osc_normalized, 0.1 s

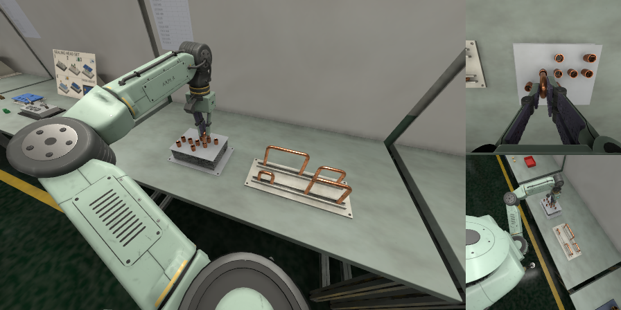R 711 199 141, -1 2 -100, 20 98 2, 12. Base. Camera 237 13 491, 71 11 -70, 16 -99 0

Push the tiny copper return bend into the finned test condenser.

[0.000, 0.000, -0.031, 0.000, 0.000, 0.000, 0.99, 0.000, 0.000, 0.000]
